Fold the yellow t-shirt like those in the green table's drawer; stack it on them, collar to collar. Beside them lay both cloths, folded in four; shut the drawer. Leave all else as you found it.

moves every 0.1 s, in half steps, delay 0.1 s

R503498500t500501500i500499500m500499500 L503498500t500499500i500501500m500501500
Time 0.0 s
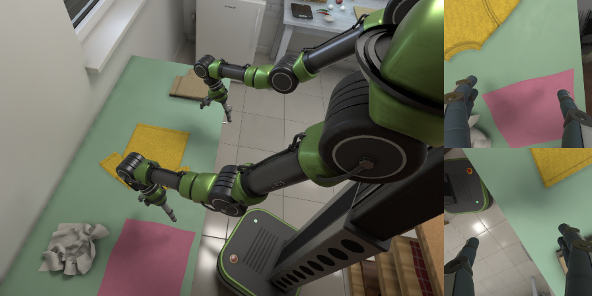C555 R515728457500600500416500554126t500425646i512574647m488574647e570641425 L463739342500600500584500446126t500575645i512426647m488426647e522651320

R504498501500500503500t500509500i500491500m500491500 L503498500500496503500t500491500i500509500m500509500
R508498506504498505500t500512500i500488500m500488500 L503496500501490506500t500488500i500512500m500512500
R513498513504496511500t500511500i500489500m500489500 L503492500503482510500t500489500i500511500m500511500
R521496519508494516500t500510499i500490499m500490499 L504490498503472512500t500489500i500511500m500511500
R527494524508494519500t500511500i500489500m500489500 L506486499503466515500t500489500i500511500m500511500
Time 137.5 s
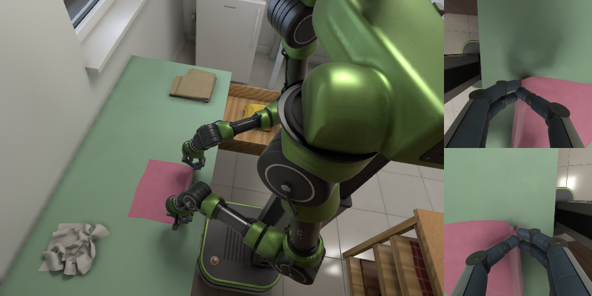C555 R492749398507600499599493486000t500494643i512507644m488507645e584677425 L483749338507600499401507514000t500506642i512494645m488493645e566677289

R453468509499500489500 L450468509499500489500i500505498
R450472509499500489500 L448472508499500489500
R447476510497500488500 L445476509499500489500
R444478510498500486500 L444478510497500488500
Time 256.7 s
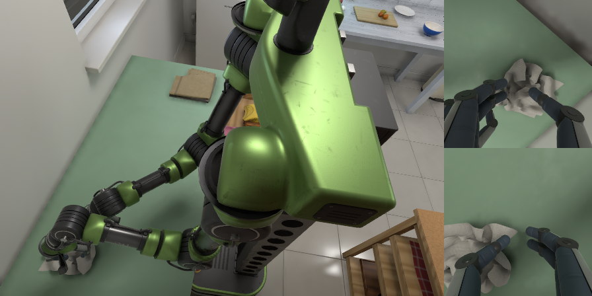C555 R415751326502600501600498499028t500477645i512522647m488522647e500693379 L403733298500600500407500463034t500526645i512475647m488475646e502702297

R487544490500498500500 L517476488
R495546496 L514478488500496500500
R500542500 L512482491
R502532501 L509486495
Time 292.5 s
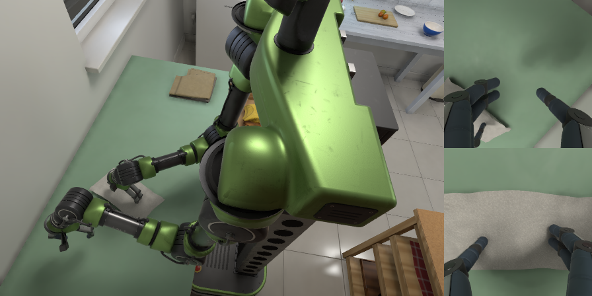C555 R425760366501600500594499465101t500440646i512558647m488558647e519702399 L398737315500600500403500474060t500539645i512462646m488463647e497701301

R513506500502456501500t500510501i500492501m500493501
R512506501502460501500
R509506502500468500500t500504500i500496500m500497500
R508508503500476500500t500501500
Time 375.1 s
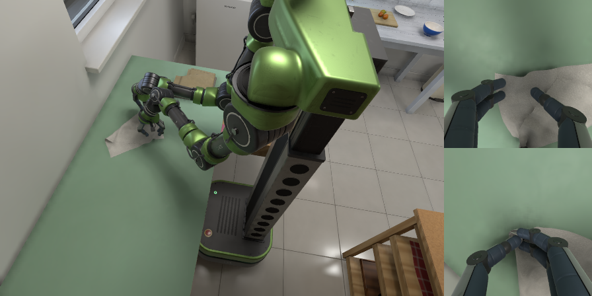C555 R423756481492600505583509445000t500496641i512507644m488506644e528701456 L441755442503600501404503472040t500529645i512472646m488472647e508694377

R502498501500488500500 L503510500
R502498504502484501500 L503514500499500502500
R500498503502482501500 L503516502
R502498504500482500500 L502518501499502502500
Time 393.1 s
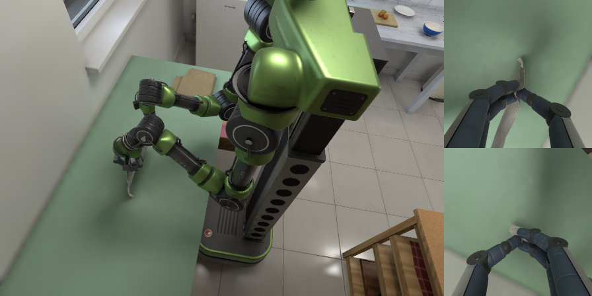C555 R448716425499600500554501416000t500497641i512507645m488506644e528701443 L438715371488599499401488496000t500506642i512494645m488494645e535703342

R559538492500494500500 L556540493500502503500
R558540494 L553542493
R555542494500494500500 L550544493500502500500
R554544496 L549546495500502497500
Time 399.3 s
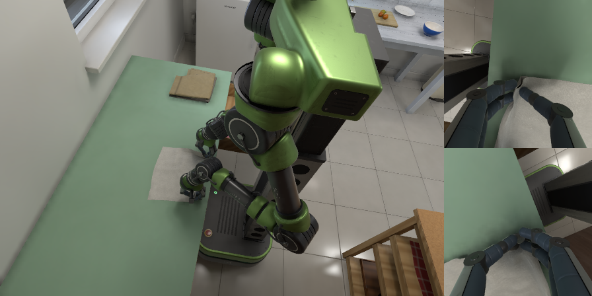C555 R506758419505600497588495452010t500486645i512513646m488513646e569696483 L495758365508600500400508504011t500515645i512487646m488486646e572686307

R507498500500500503500t500494500i500506500m500506500 L507498500499500504500t500505500i500494500m500494500
R507498500m500504500 L507498500
R509498502503500502500t500495500i500506501m500505500 L508500499502500504500t500505500i500495500m500495500
R509498502i500504500 L508498499502500504500
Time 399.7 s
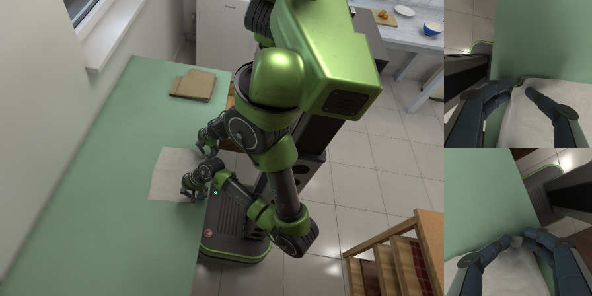C555 R507758420503600497588496452024t500479645i512519646m488520647e568695484 L496758365506600499400506504024t500521646i512480647m488480647e571685304

R509498502t500495500i500506500m500505500 L507498498t500505500i500495500m500495500
R506498502500500503500i500504500 L507498500499500504500
R506498502t500495500i500505500m500506500 L507498500499500504500t500505500i500495500m500495500
R506498502500500503500i500504500m500504500 L508498499i500496500m500496500
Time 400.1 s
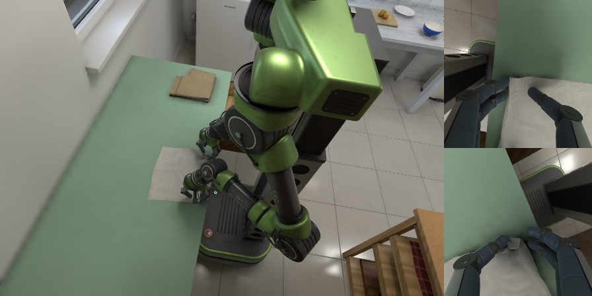C555 R509758420502600499588498452034t500474645i512525646m488525647e568695486 L498757364504600500400504504034t500526646i512475647m488475647e569684301

L506500499500500503500
hold
L500500500
hold
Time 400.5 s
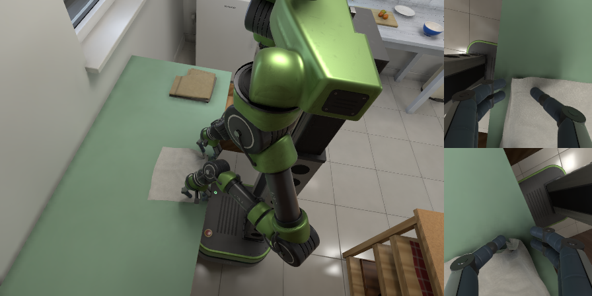C555 R509758420501600499588498452040t500471646i512528647m488528647e567695486 L498757364502600500400502504040t500529646i512472647m488472647e569683299

hold
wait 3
L500500503
hold
hold
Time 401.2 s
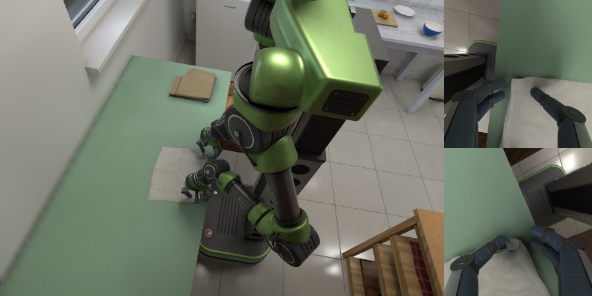C555 R509758420501600499588498453040t500471646i512528647m488528647e567695486 L498757364502600500400502504040t500529646i512472647m488472647e569683299

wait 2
R497490500500498500500t500505500i500495500m500495500 L497490500t500498500i500501500m500501500
R496476499500496500500 L494478501t500493498i500505499m500505499
R491460498500492500500 L490464500t500496500i500504500m500504500
R487450497502488501500t500506498i500496499m500495499 L484456501500500503500t500494499i500505499m500505499
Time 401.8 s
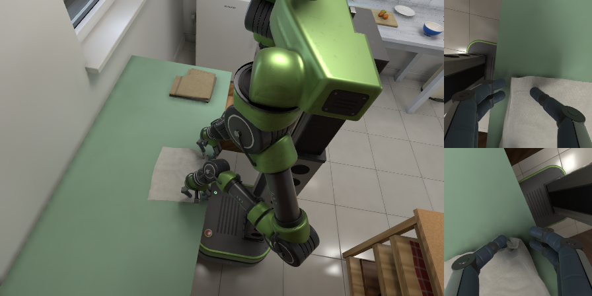C555 R509756420501600499589498454033t500475646i512525646m488524647e568695486 L498756364502600500400502504035t500526645i512474646m488474646e569683300

R478458499502486501500t500501500i500499500m500499500 L476462499t500488497i500510498m500510498
R467472500502486501500 L467476500t500497500i500502500m500503500
R456488501500488500500t500498501 L456488501t500503501i500499501m500499501
R448496503500490500500 L450496502
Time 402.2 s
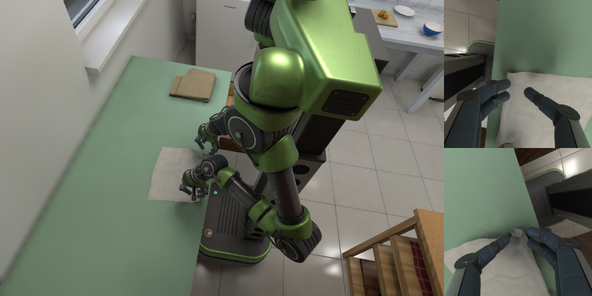C555 R505750420501600500592499460029t500477645i512523646m488522647e569695483 L494750364501600500400501504021t500518644i512480646m488481646e572685305

R442500503500490500500 L445498503
R436502504500490500500 L442500503
R434502504499488502500 L439500504
R431502505500488500500 L438500502
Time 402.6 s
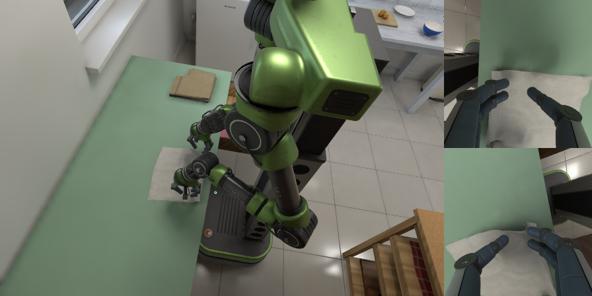C555 R496750420502600500594498465030t500476646i512523646m488522647e570697476 L485750365501600500400501504030t500524645i512477647m488477647e572690316

R431502505499488502500 L436500504
R428500505502490501500 L435500503
R427502507500490503500 L435500503
R427500507500490503500 L436500504
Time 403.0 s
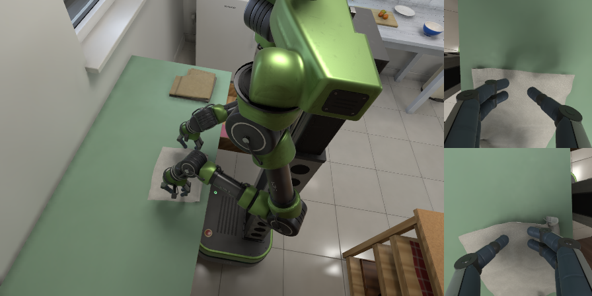C555 R485750421501600500596498471030t500476646i512523646m488522647e568700468 L475750365502600500400502504030t500524645i512477647m488477647e567694325

R431502508500488500500 L439500504
R432502506500488500500 L442502503
R435506506500490500500 L445508503
R440512506502492501500 L448514503
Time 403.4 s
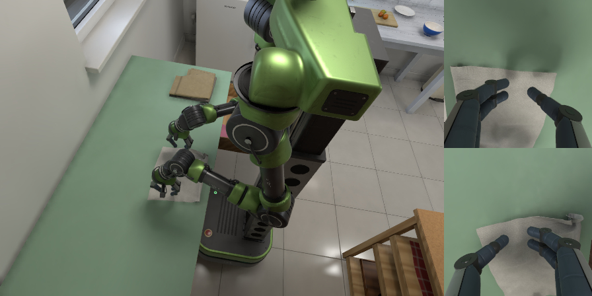C555 R473750422502600500597498478030t500476646i512523646m488522647e563702461 L465750366502600500400502504030t500524645i512477647m488477647e560698331

R444522505499494502500 L452524503
R451532505499494502500 L458532503
R462540504 L470538502
R475542503 L482540501
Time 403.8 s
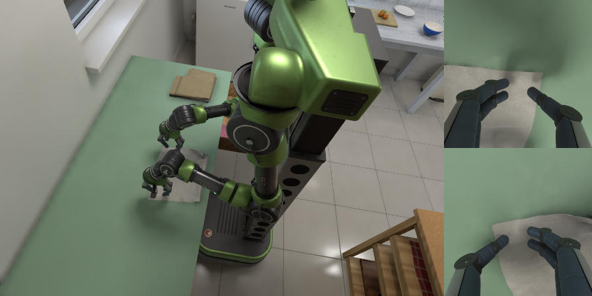C555 R464754423501600499598498481030t500476646i512523646m488522647e557703458 L457754366502600500400502504030t500524645i512477647m488477647e554700335

R488538503 L492534501
R496528502 L497528500
R500516500 L500516500
hold
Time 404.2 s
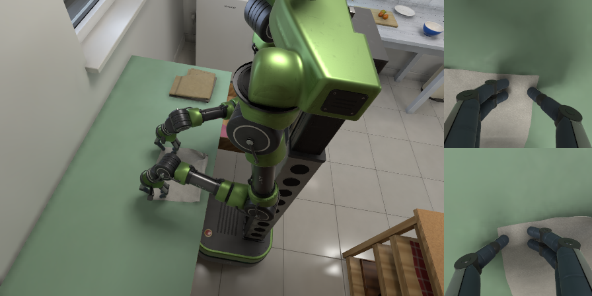C555 R461760423501600499598499482029t500477645i512523646m488522647e556703457 L455760367501600500400501504029t500523645i512477647m488477647e553700336

R503508500501500498500
Rt500498500
hold
Rt500498501m500501500
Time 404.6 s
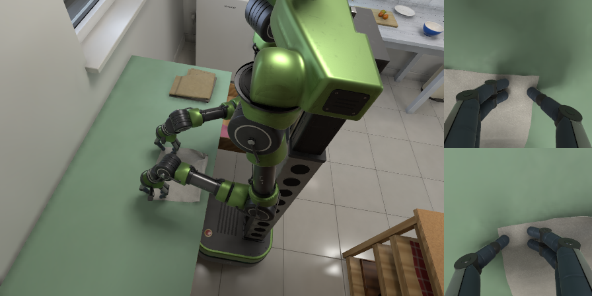C555 R461760423501600500598499482029t500477645i512523646m488522647e556703457 L455760367501600500400501504029t500523645i512477647m488477647e553700336

Rt500498501 Lt500502501
hold
R500508503 L500506503
R497508508t500497501 L495506506
R489508514i500500501 L488506516
R482508524t500496502m500501500 L480506523
R475508529 L474506528t500503501
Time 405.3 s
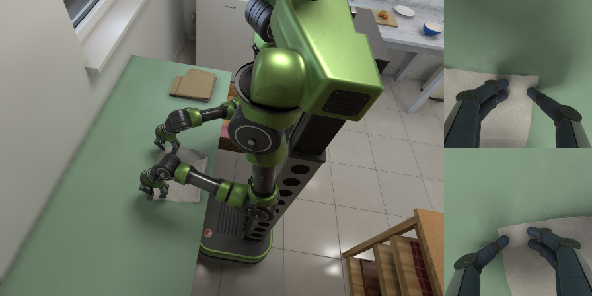C555 R460760424501600500598499482029t500477645i512523646m488523646e555703456 L454760368501600500400501504029t500523645i512477647m488477647e551701336

R473508532 L471506531500502497500
R473508535m500499500 L468506531
R473508535501502498500t500495501i500499500m500499500 L468506531
R473508532 L470506530t500504501
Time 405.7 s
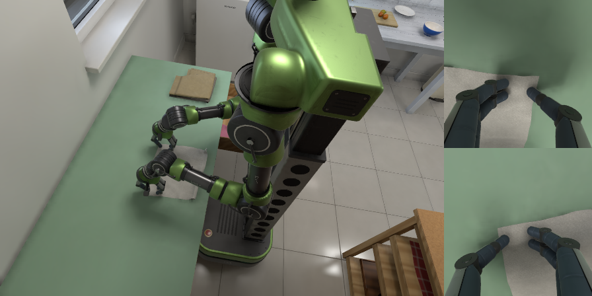C555 R456760429501600499598499482029t500477645i512523647m488523646e554703455 L450760372501600500400501505029t500523645i512477647m488477647e545702338

R473508532 L470506530500502500500
R471508531 L468506528
R471508528 L466506527t500505502
R469508527498502499500 L465506526
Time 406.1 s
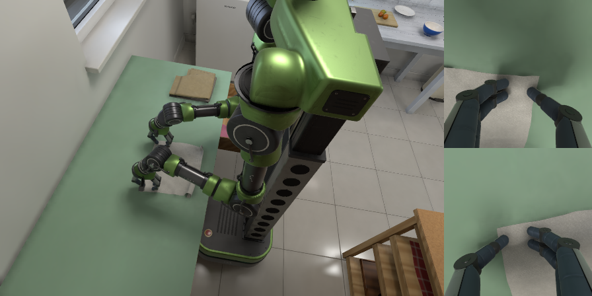C555 R451760433501600500598499481030t500476645i512523647m488523646e550703454 L445760377501600499400501506030t500524645i512477647m488477647e539703340

R468508526 L463506525
R469508524 L463506522501502498500
R467508523501502498500 L463506522
R467508523t500496502 L461506521
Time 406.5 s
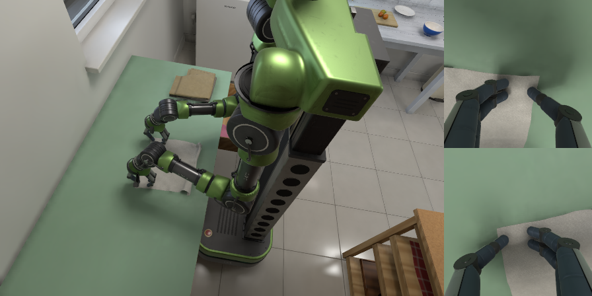C555 R446760437501600499598499480030t500476645i512523647m488523646e546703453 L439760380501600500400501506030t500524646i512477647m488477647e533703343

R466508522501502498500 L463506519
R464508520 L461506518
R465508519 L462506516498502499500
R464508518t500494501 L461506515
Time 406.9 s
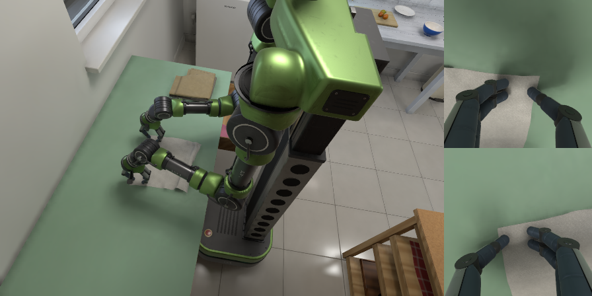C555 R440760440501600499598499480029t500477646i512523647m488523646e541703452 L433760383501600500400501507030t500524646i512477647m488477647e527703346

R463508515501502498500 L460506512
R463508512 L460506510
R463508509 L458506508501502498500t500504501
R463508509 L460506507
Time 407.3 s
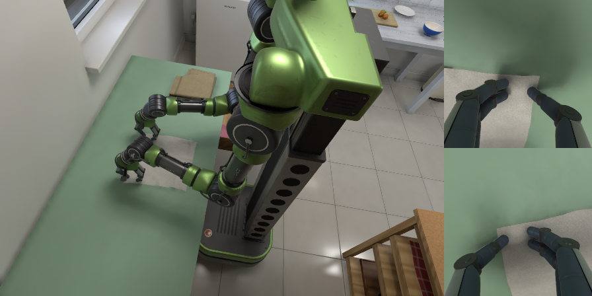C555 R434760442500600500598499479030t500476645i512523647m488523646e536702451 L426760385501600499400501507030t500524646i512477647m488477647e521702349

R461508508 L458506506
R461508508 L460506507
R460506507 L458506506
R460506507 L460506507t500505501
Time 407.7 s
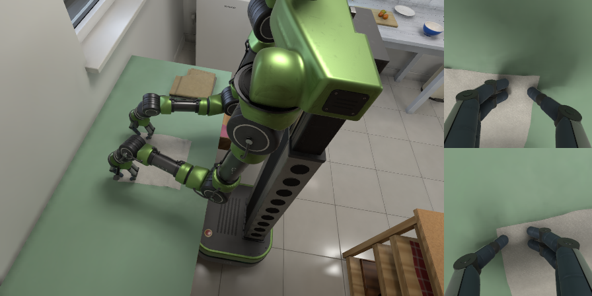C555 R428760443501600500598499479030t500476645i512523647m488523646e529701450 L419760386501600500400501508030t500524646i512477647m488477647e515701351

R460506507i500500499 L458506506
R461506508 L461506505498502499500
R465506506 L464506505
R471506505 L472506504
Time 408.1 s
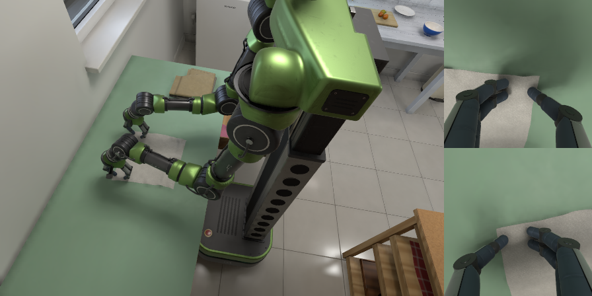C555 R421760444501600500598499479030t500475645i512523646m488523646e523700450 L413760387501600500400501509031t500524646i512477647m488477647e509700353

R478506503i500500501 L478506503
R485506503 L486506502
L492506501t500504501
Rt500497501
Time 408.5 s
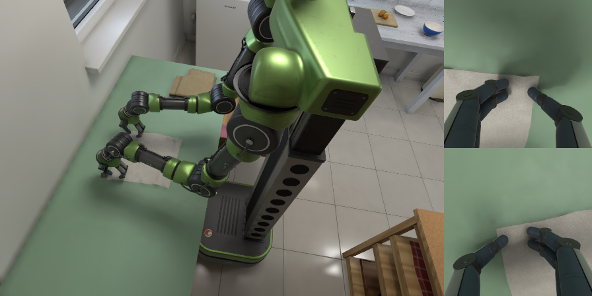C555 R417760445501600500598500479031t500475645i512523647m488523646e520699450 L409760388501600499400501509031t500525646i512477647m488477647e506699354

hold
hold
R503498500t500496502i500501500m500501500 L503496500t500505501m500499500
R506490499 L506488499i500499500
R508478499t500496501 L508476499
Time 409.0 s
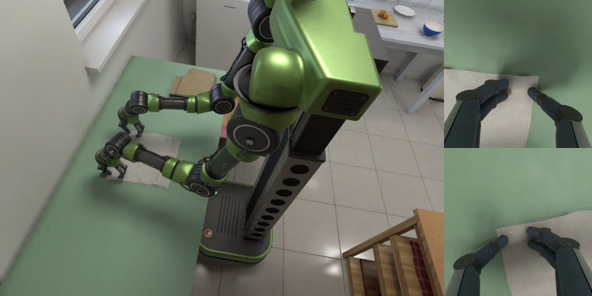C555 R417759445501600500598499479032t500474646i512523647m488523646e520699450 L409759388501600499400501509032t500526646i512477647m488477647e506699354

R512470497498498499500 L514468498t500501500
R524468495498496499500t500501499 L524470498t500497499
R534476496t500503499 L534478496500502500500
R542486494500496500500 L541486496
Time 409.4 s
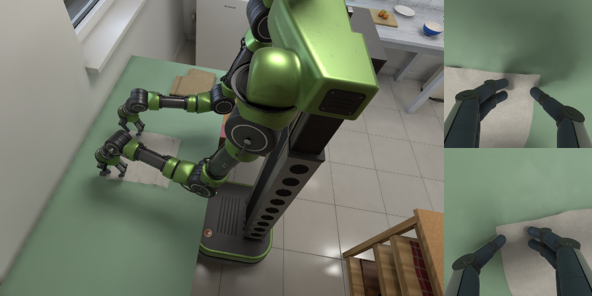C555 R419755445501600499598499480035t500472646i512524647m488524647e523700450 L411755388501600499400501509035t500528646i512476647m488476647e508700353

R545490494500496500500 L546490495500504500500t500498500
R550494493500494500500 L552492495
R553494493 L555492494
R555494494500496500500 L555494494501502498500
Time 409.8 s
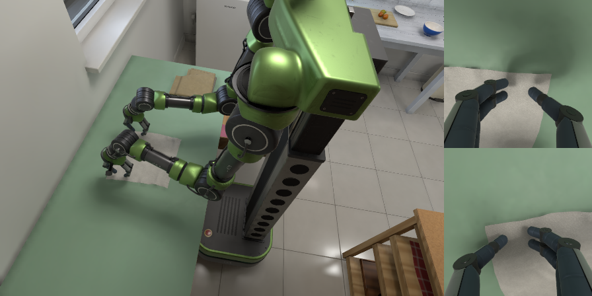C555 R426754444501600499598499482033t500474646i512524647m488524647e530701451 L418754387501600499401501511032t500525646i512476647m488476647e515701351

R555494494 L555496494
R553496493501498498500 L553496493500504500500
R552500495501498498500 L552498495
R545506494 L546504495
